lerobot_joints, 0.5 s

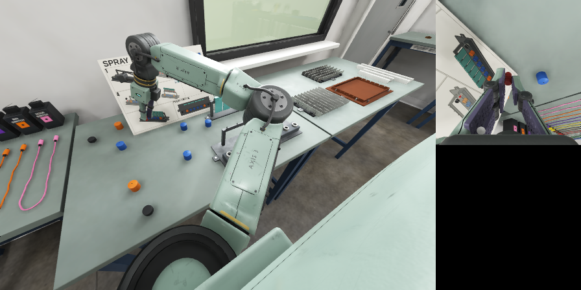R joints 61 105 -75 96 -69 81 -11, 778 -28 108, 25 29 -93, -76 65 0, 10. Torso joints 587. Base. Camera 224 -39 454, 58 -34 -74, -50 -87 0
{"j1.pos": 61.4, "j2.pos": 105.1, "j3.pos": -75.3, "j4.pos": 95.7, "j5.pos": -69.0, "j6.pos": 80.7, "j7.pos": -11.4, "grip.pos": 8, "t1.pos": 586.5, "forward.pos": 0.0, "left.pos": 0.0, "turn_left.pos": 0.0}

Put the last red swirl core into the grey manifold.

{"j1.pos": 75.9, "j2.pos": 101.1, "j3.pos": -69.6, "j4.pos": 97.0, "j5.pos": -64.2, "j6.pos": 89.8, "j7.pos": -30.9, "grip.pos": 0, "t1.pos": 586.5, "forward.pos": 0.1, "left.pos": -0.1, "turn_left.pos": 0.0}
